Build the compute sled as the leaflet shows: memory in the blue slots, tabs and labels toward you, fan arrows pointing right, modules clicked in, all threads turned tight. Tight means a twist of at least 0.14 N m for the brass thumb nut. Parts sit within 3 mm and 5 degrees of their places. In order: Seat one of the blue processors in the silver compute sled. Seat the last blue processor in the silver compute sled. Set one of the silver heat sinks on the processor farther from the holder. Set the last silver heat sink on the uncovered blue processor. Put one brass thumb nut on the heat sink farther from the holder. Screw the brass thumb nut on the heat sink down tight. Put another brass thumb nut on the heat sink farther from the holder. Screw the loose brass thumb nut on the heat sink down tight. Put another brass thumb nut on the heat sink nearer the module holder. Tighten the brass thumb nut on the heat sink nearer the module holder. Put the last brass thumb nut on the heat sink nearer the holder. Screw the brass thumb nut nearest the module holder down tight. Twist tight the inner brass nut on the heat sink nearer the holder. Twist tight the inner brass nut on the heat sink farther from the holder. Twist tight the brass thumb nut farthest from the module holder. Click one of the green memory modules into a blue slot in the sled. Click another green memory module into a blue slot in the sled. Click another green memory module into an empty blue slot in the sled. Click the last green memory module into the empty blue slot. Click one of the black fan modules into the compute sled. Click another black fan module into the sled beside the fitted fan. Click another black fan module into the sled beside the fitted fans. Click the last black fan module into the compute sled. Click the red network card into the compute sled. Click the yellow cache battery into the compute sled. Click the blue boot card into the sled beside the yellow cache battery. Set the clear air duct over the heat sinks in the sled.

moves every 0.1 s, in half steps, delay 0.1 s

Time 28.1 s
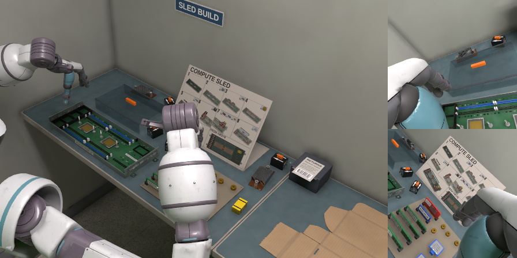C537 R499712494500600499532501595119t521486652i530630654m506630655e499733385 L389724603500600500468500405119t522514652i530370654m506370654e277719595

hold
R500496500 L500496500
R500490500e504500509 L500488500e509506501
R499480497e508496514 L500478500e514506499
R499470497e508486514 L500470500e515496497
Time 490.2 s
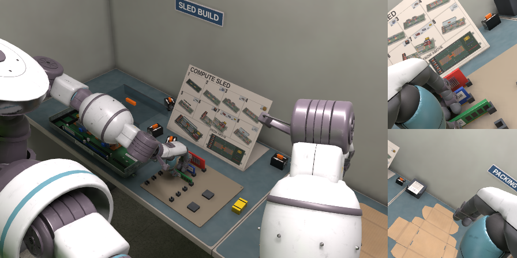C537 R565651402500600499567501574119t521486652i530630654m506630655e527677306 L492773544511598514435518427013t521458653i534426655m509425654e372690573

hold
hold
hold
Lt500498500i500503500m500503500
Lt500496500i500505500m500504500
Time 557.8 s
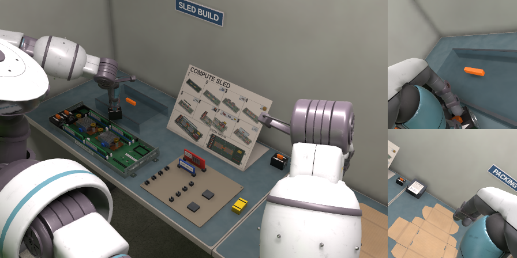C537 R565651402499600499567501574119t521486652i530630654m506630655e527677307 L421750620499600497516497401005t521456653i534430655m510430655e323654570

L434496531501536498500e403532460
L431498532501536498500
L433494533501536498500
L432500530498536499500
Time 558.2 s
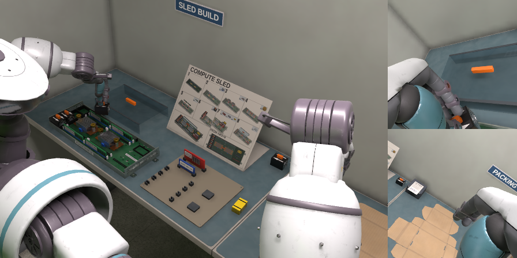C537 R565651402500600499567501574119t521486652i530630654m506630655e527677307 L406749627499600497489497401005t521456653i534430655m510430655e302659562

L435496532499538497500
L434496534501536498500
L431498532500536500500
L431498532500536500500t502487496m499508496
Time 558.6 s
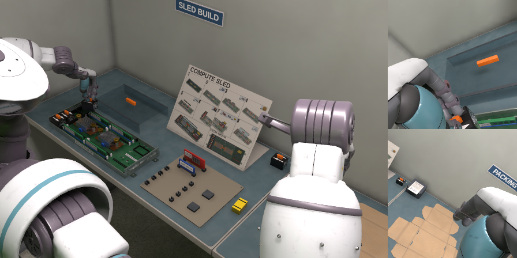C537 R565651402499600499567501574119t521486652i530630654m506630655e527677307 L392749633498600498462497408005t521456653i534430655m510430655e288663553

L434500531501536498500
L439510529499534497500
L446520526498530499500
L464528518500520500500
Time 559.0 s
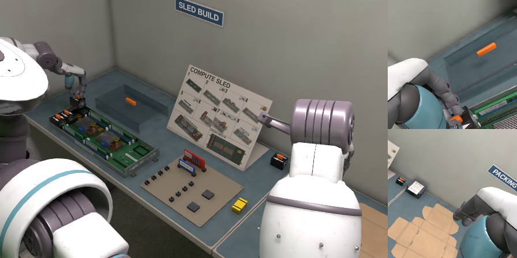C537 R565651402500600499567501574119t521486652i530630654m506630655e527677307 L378750640499600498439497421005t522456653i534430655m510431654e280665547

L481530510500510500500
L494520503
L500504500502502501500
hold
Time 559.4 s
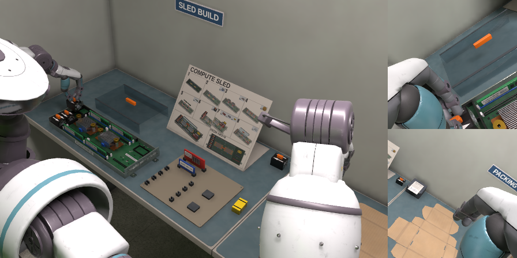C537 R565651402500600499567501574119t521486652i530630654m506630655e527677307 L374755642499600498433498426005t522456653i534430655m510431654e280666547

hold
hold
hold
L498502499499500497500
L497506498501502494500
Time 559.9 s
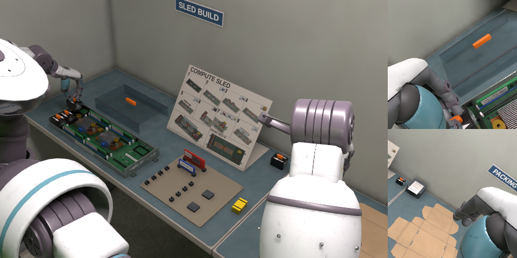C537 R565651402500600499567501574119t521486652i530630654m506630655e527677307 L374755642498600499433498426005t522456653i534430655m510431654e280666547

L495508497501504494500
L498510496
L501510498
L502510501
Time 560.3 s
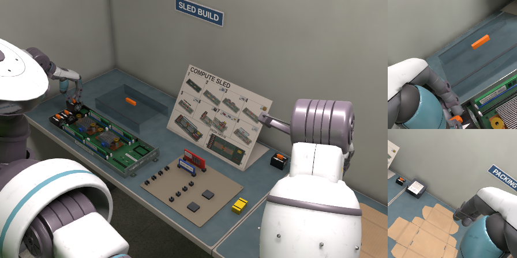C537 R565651402500600499567501574119t521486652i530630654m506630655e527677307 L373757641502600499432500427005t522456653i534430655m510431654e279667546

L502510501
L500512500
L498510499
L498510499
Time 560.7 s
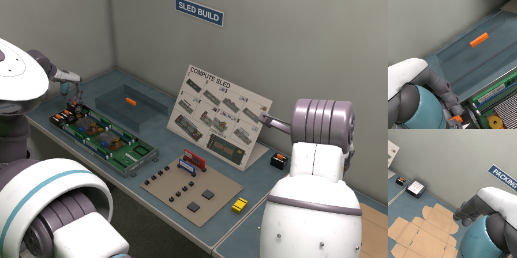C537 R565651402500600499567501574119t521486652i530630654m506630655e527677307 L374759641502600499431500427005t522456653i534430655m510431654e280667547

L500510500
L500510500
L500508500
L500508500
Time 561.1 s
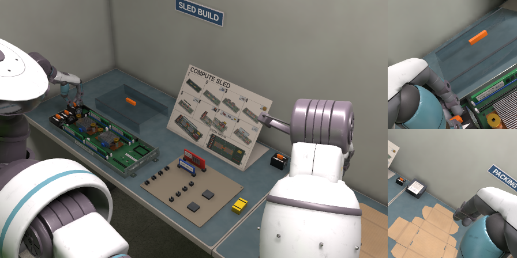C537 R565651402500600499567501574119t521486652i530630654m506630655e527677307 L374762641502600499432500427005t522456653i534430655m510431654e281667547

L500508500
L500508500
L500506500
L500506500
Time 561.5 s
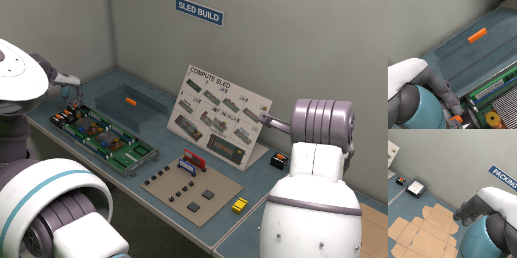C537 R565651402500600499567501574119t521486652i530630654m506630655e527677307 L374763641502600499432500427005t522456653i534430655m510431654e281667548

L500506500
hold
hold
L500508500
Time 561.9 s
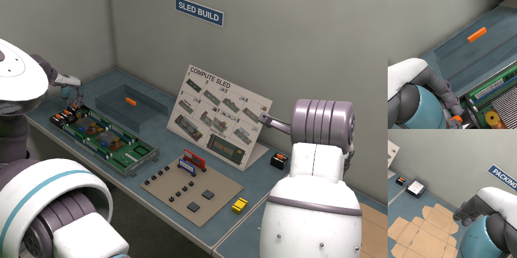C537 R565651402500600499567501574119t521486652i530630654m506630655e527677307 L374764641502600499432501427005t522456653i534430655m510431654e281667548

L500514500t500487496m499506497
L498516499
L498516499
L498516499
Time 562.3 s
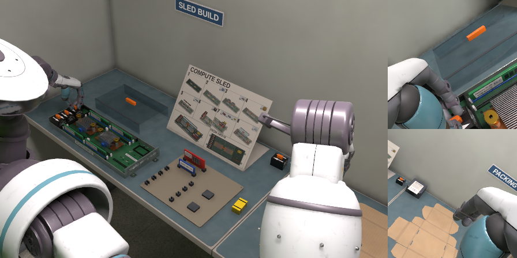C537 R565651402500600499567501574119t521486652i530630654m506630655e527677306 L374765641502600499432501427005t522456653i534430655m509431654e282667548

L497520501
L497524501
L497528501
L496532502
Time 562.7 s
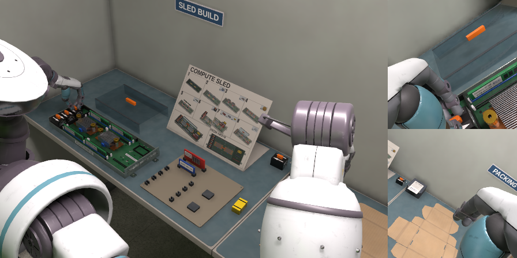C537 R565651401499600499567501574119t521486652i530630654m506630655e527677306 L374766641502600499432501427005t521456653i534430655m509431654e282667549

L497530501
L497536501
L497540501
hold
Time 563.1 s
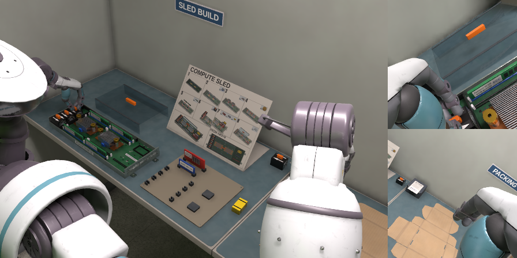C537 R565651401499600499567501574119t521486652i530630654m506630655e527677307 L374767641502600499432501427005t521456653i534431655m509431654e283667549

hold
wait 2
L497534501
L497526501
L497520501
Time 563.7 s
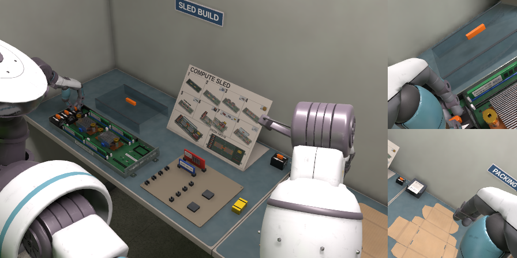C537 R565651401499600499567501574119t521486652i530630654m506630655e527677306 L374767641502600499432500427005t521456653i534431654m509431654e283667549

L497512501
L497506501
L500500500
L500498500
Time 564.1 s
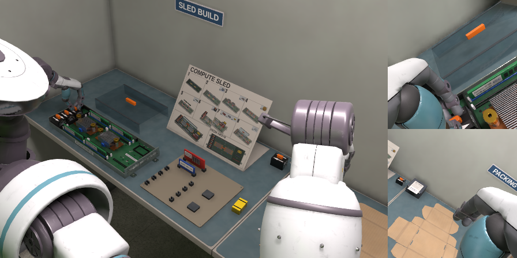C537 R565651402500600499567501574119t521486652i530630654m506630655e527677307 L374767641502600499432500427005t521456653i534430655m509431654e282668549

hold
hold
hold
L500502500t501490497i499505498m499505498
L500504500t500497499i500502499m500502499
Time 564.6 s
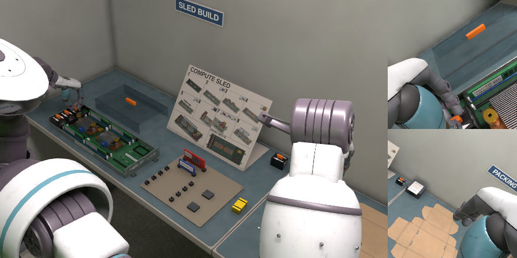C537 R565651402500600499567501574119t521486652i530630654m506630655e527677307 L374767641502600499432500427005t522456653i534430655m509431654e282667548

Lt500501500i500499500m500499500
hold
L498500499t500501500i500499500m500499500
L498498499i500499500m500499500
L500492500t500503500i500497500m500497500
L500482500t500506500i499491500m500492500
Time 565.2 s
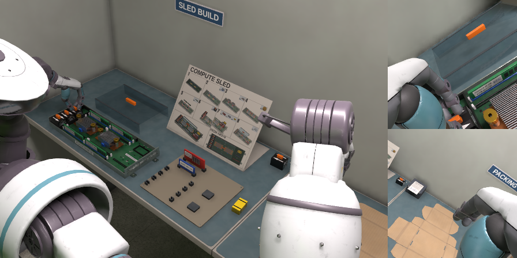C537 R565651402500600499567501574119t521486652i530630654m506630655e527677307 L374766641502600499432500427009t522458653i534428655m509428655e282667548

L500470500t500506500m500492500
L500462500i500495500
L500466500
L498476499
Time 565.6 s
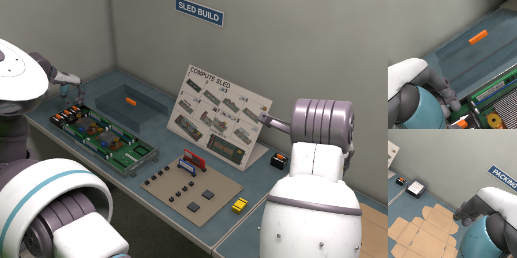C537 R565651402500600499567501574119t521486652i530630654m506630655e527677307 L374760642502600499431501427023t521464653i534420655m509421654e280667547

hold
hold
L502500501
hold
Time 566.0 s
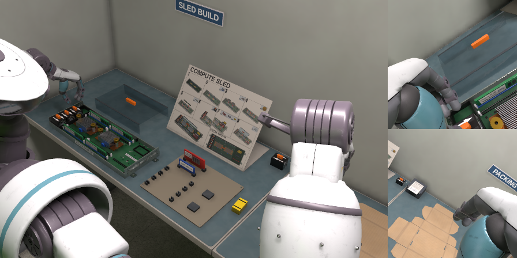C537 R565651402500600499567501574119t521486652i530630654m506630655e527677307 L374757641502600499432500427024t521464653i534420655m509420654e279667546

hold
L500502500
L504496498t500504500i500496500m500496500
L509484492t500507500i500493500m500493500
L526478478t500510500i500490500m500490500
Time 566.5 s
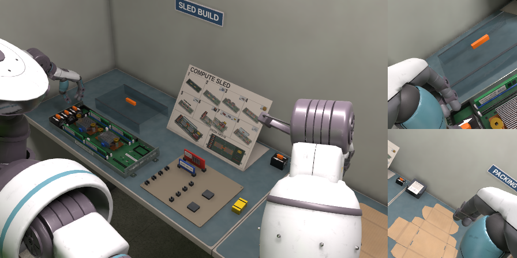C537 R565651402500600499567501574119t521486652i530630654m506630655e527677307 L374757641502600499432500427025t521465653i534419655m509419654e279667546

L546482460t500510500i500490500m500490500
L564490445500500500500
L575496437499500497500
L580500433
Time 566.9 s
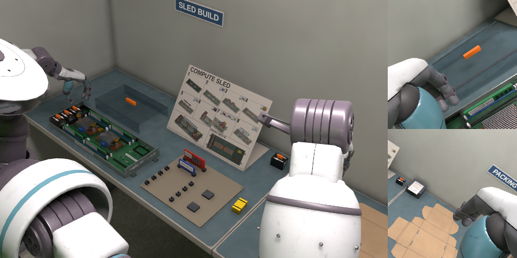C537 R565651402500600499567501574119t521486652i530630654m506630655e527677307 L383753634502600499432501427048t521476653i534407655m509407654e279667546

L580502433
L580500433e525488524
L579500432499498497500
L585498429
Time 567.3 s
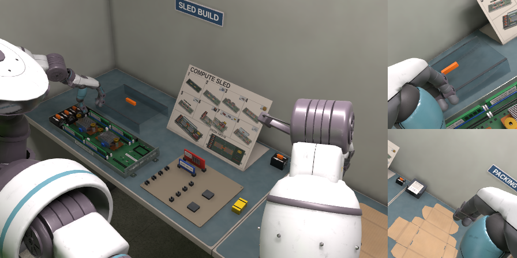C537 R565651402500600499567501574119t521486652i530630654m506630655e527677307 L400753620503600499432501427050t521477653i534407655m509407654e283666550

L583500428
L579502432
L580500433
L579500435498500499500e558490536
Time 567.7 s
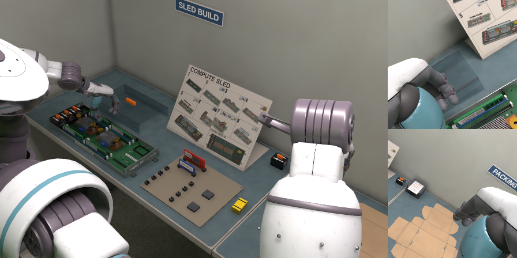C537 R565651402500600499567501574119t521486652i530630654m506630655e527677307 L420752603504600499433502426050t521477653i534406655m509407654e295664558

L580500433499500497500e561490535
L580500433499500497500e563494534
L579502432e568498535
L579500432e575498534
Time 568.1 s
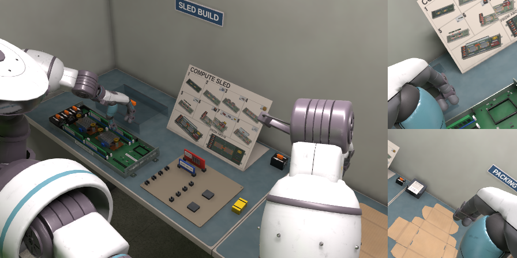C537 R565651402500600499567501574119t521486652i530630654m506630655e527677307 L438753588505600499433502426050t521477653i534406655m509407654e309663565

L580500433e580500533
L580500433499500497500e584500530
L579500435e588500528
L577500434e590504524
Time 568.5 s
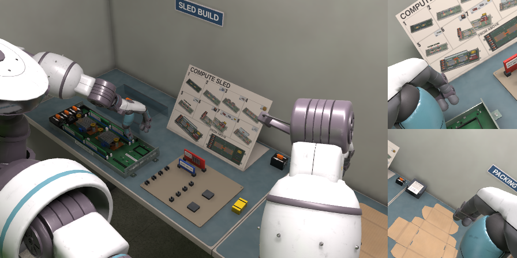C537 R565651402500600499567501574119t521486652i530630654m506630655e527677307 L455753573506600498433503426050t521477653i534406655m509407654e327663572

L580496433e595504520
L579502432e601504517
L580502433499500497500e601506512
L580500433e602508508
